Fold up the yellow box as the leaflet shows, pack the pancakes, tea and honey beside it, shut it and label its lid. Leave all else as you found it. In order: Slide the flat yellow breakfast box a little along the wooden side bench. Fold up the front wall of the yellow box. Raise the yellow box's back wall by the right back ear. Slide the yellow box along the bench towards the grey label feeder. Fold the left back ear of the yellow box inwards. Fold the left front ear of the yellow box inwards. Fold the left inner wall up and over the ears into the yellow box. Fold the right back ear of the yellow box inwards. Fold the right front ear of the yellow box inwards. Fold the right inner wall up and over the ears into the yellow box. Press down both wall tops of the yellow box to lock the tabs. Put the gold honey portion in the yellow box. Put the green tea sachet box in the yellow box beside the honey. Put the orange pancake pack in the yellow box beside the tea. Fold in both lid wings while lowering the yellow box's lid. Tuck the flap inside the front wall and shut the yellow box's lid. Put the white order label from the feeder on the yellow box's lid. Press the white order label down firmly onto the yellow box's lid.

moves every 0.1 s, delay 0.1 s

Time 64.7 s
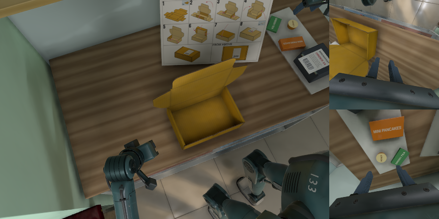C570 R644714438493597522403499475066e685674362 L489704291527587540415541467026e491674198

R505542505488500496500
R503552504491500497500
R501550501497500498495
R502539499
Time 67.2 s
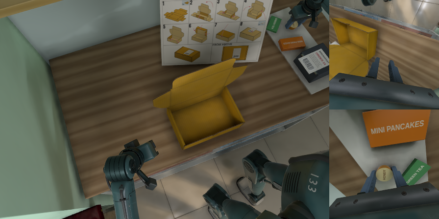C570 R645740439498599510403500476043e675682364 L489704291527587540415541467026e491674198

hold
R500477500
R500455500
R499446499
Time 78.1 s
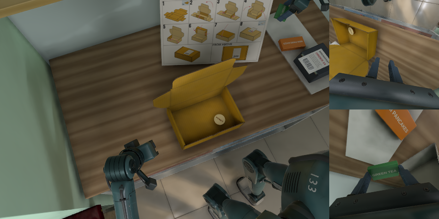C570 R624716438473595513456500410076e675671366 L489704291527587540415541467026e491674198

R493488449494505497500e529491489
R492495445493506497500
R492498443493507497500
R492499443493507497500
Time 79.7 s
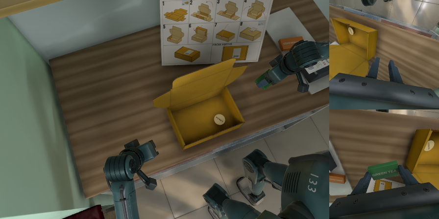C570 R592710354489598514421500439076e671670368 L489704291527587540415541467026e491675198

R452503475504509502500e436502503
R449502480504509502500e437490499
R447502485504509502500e442490495
R447503489503509503500e445497489
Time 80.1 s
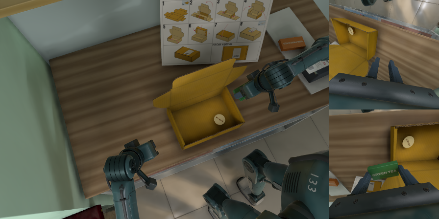C570 R571711344490597523413503450076e644670369 L489704291527587540415541467026e491675198

R447506491502508503500e451503486
R450512492502507503500e455506483
R463528494501506503500e471513486
R479543497501503502500e486520490
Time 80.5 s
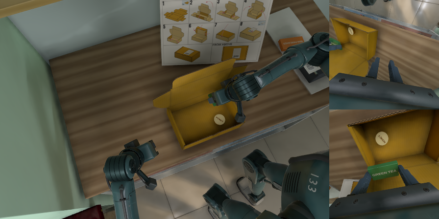C570 R549715340489595528408501461076e621670363 L489704291527587540415541467026e491674198

R492552500e498525494
R498553500500500501500e502526495
R500541500e504520497
R501526500
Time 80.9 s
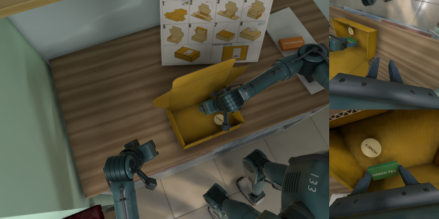C570 R545737340489595529407501463076e617680359 L489704291527587540415541467026e491674198

R501512500
hold
hold
R500501501499500500510
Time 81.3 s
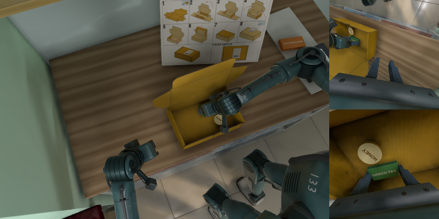C570 R545741340488595529407500463076e618683358 L489704291527587540415541467026e491675198

R500496501
R500474500
R501452500
R503443501500499500500e500470507
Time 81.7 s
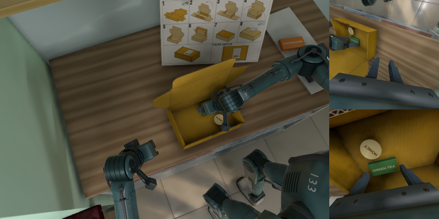C570 R545733340488595528407500463086e618681359 L489704291527587540415541467026e491675198

R509445501500498499497
R526458502500493499500
R543475504500487498497
R552486510500484498500
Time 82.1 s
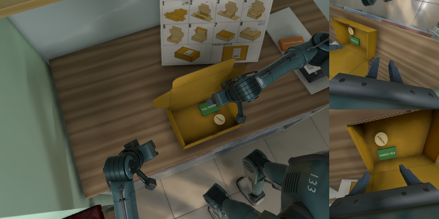C570 R553713340487595527410501456080e622670363 L489704291527587540415541467026e491675198

R555493514500482497497
R553496521500481496500
R550497528500481495497e567493505
R546497535500482494500e563493499
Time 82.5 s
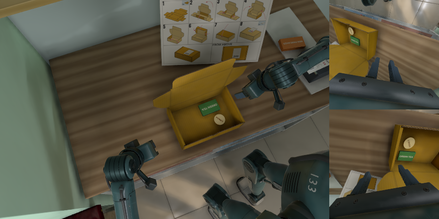C570 R576709348484596524426504433074e646668370 L489704291527587540415541467026e491675198

R543497540500482494497e560493494
R540498542500482494500e553494490
R538497543501482494497e547494488
R538497544501481494500
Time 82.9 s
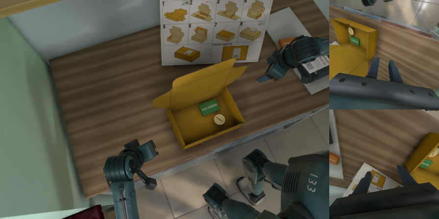C570 R594708365486597519447509416068e672665368 L489704291527587540415541467026e491675198

R539498544500481495500
R539499543499482495500
R540501542499482494500
R540503542498483494500
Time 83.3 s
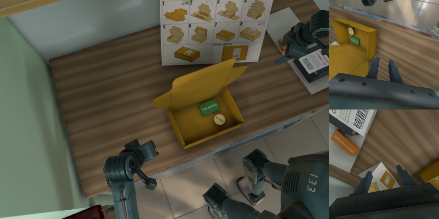C570 R611707384489598515473511404068e688664362 L489704291527587540415541467026e491675198

R540505541497484494500
R541508540496484494500e507497496
R541509539495484494500
R541509540495484494500
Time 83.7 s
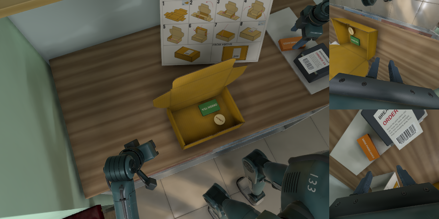C570 R629710402495600506497506400068e694663359 L489704291527587540415541467026e491675198

R538509537495485495500
R524505522497491497500
R508502507
hold
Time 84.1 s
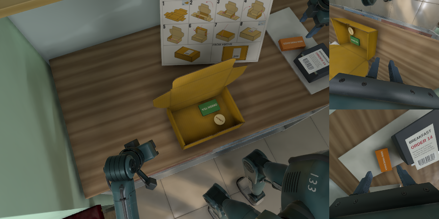C570 R642713415499600499514499401068e692664360 L489704291527587540415541467026e491675198

R498500500
hold
hold
hold
R499522500
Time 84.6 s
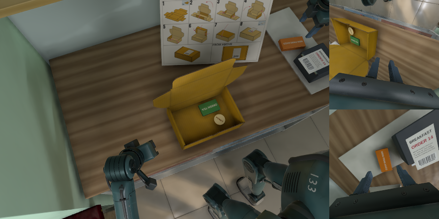C570 R641713415500600500514500401068e692664360 L489704291527587540415541467026e491675198

R498544501500499500500
R499554501
R500551500
R500540499
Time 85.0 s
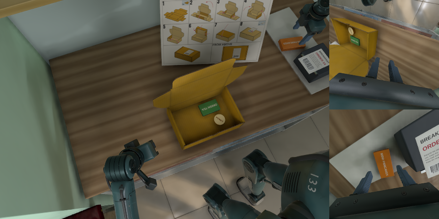C570 R641728415500600500515500401068e691668360 L489704291527587540415541467026e491675198

R500527499
R500513500
hold
hold
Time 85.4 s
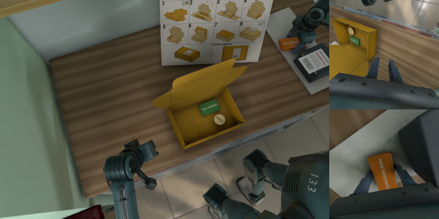C570 R641741415500600500515500401068e690671360 L489704291527587540415541467026e491675198

hold
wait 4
R500499501500500500497
hold
R499500500500500500496
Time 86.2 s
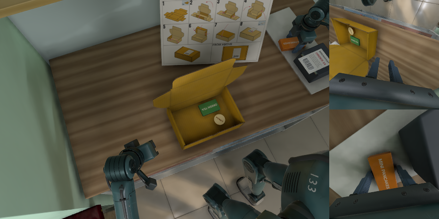C570 R641740415500600500515500401067e690671360 L489704291527587540415541467026e491675198

hold
R500500500500500500497
hold
R500500500500500500497
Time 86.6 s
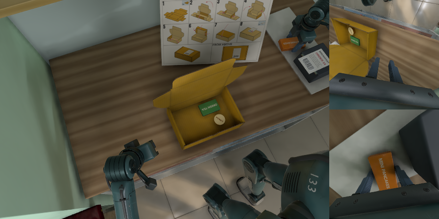C570 R641740415500600500515500401060e690671360 L489704291527587540415541467026e491675198

hold
R500500500500500500497
hold
R500500500500500500497
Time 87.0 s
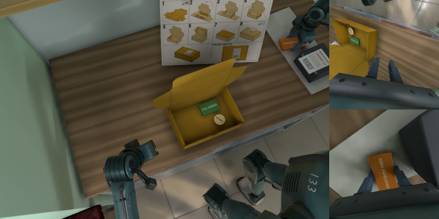C570 R641740415500600500515500401054e690671360 L489704291527587540415541467026e491675198

hold
hold
R500500500500500500497
hold
R500500500500500500496
R500500500500500500509
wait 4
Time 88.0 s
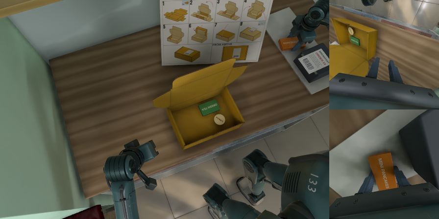C570 R641740415500600500515500401052e690671360 L489704291527587540415541467026e491675198

hold
R500496500e500494501
R500477500
R500456500
R500447498
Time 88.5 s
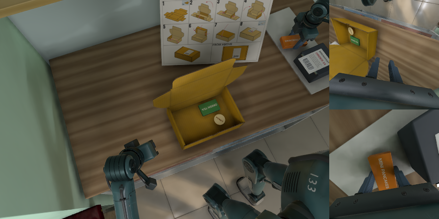C570 R641733415500600500515500401052e691669360 L489704291527587540415541467026e491675198

R497448495500501499500
R488460483499504499500
R478474469499508500500
R472488460499510500500
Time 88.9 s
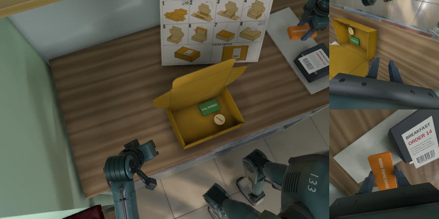C570 R637714410500600500511500401052e692664360 L489704291527587540415541467026e491675198

R469496457499510499500
R468500455499510499500
R468500455499510500500
R468500455498511500500e488499507
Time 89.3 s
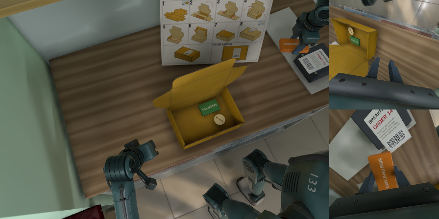C570 R624712391502600500495500400052e692664360 L489704291527587540415541467026e491675198

R468500456498511499500e484499509
R468500456499510499500e481501510
R469501455499510500500e477502510
R469500456499512500500
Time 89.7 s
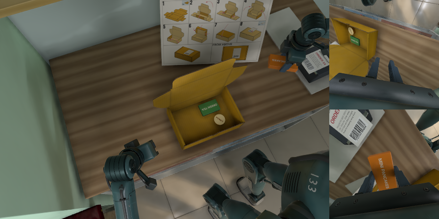C570 R610712371502600499480499402052e685665363 L489704291527587540415541467026e491674198

R467500457499513500500
R466500458500515501500
R465500459501517502500e459501509
R463500460501519503500e458501508
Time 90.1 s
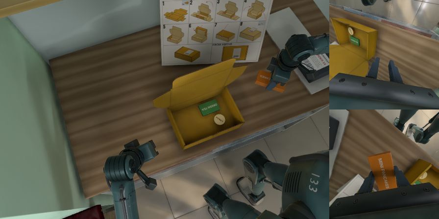C570 R596712353501600499460499408052e671666368 L489704291527587540415541467026e491674197

R461499462501521504500e453500505
R459499466501522503500
R456500470501521503500
R452501475500519502500
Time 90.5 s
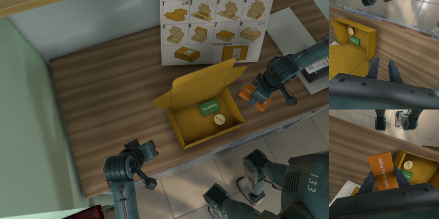C570 R579712337497600501434499425052e650666370 L489704291527587540415541467026e491675198

R450500480500517501500
R449500485499515500500
R448500489499513500500
R447500491499512499500
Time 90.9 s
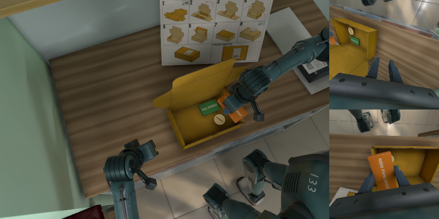C570 R557712328497600502418498443052e626667365 L489704291527587540415541467026e491675198

R447501492499512499500
R448505492499511499500
R452511493499510499500
R467527495499507499500e475507478
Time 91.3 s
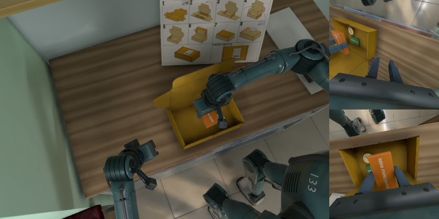C570 R535714324500600500409500458052e606667354 L489704291527587540415541467026e491675198

R483543498500504500500
R494552501
R499552502
R500540501
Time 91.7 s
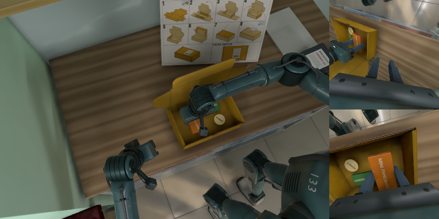C570 R528732323500600500407501463052e598673347 L489704291527587540415541467026e491674198

R500525500
R500512500
hold
hold
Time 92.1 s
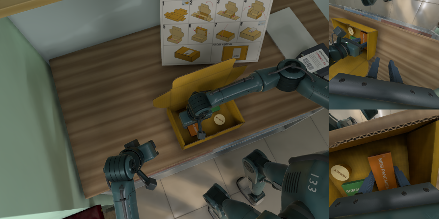C570 R528741323500600500407500462052e599680345 L489704291527587540415541467026e491674198

R501500501500500500510 L498493507500511506500
R501495501 L497486513500523512500
R500474501 L497482516500527514500
R500451501e500474507 L497482515500528513503
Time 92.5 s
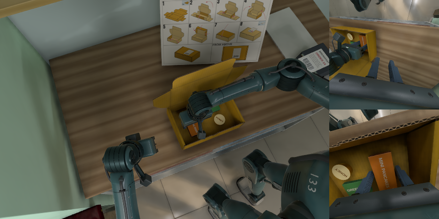C570 R528740323501600500407501462062e599680345 L488700294525590535406531487026e490675204

R502441500500499500500e502469508 L496483515500528513500
R506442500499496500496e503469508 L496483516499528512500
R518448499499486501500 L497482516499528511500
R531455499499475502495 L497484514499527510500e499485527
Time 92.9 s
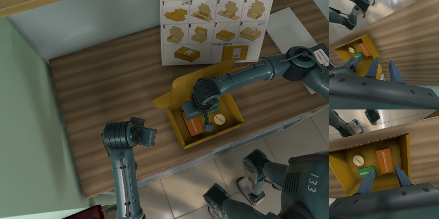C570 R530715323500600500409500458058e599668348 L486693301521595525405513528029e488673218

R540462498499468503500 L498490508499517506500e500488514
R544467498499465503496 L500496503e500494504
R544470498499464503500 L500500500
R544470498499464503495e533489517
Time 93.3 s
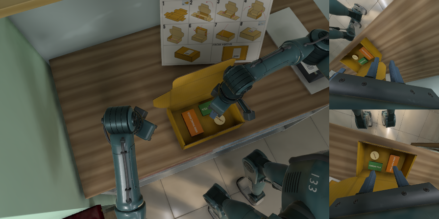C570 R547699322496600497439495421049e611660358 L485689304518596520412507547029e487668226

R545469498500464503500e534484515
R545469498501464504496e537479513
R545470497500465504500e539480511
R542473497500467504500e537484508
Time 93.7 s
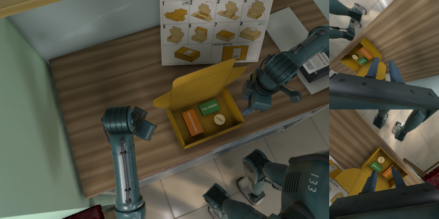C570 R566685321492599494488493401040e627654365 L485689304518596520412507547029e487668226

R526483499500479502500e523490504
R509494500500492500500
hold
hold
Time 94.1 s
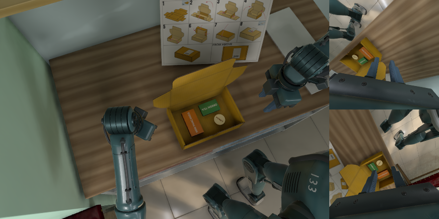C570 R575679321491599492514494401040e637649368 L485689304518596520412507547029e487668226

hold
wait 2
R499501499
hold
hold
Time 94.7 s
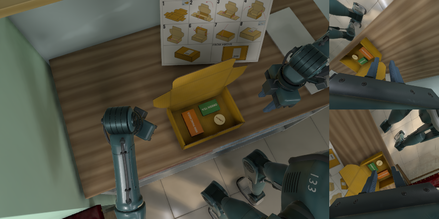C570 R575679321491599492514493401040e637649368 L485689304518596520412507547029e487668226

hold
B499502498
B496506493
R500500500 B492512486
B489519478
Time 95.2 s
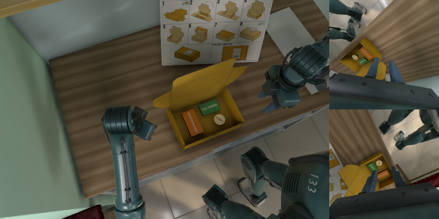C570 R575679320491599492513493401040e637649366 L485689304518596520412507547029e487668226

B486525472
B483529467
B481532463
B481535461
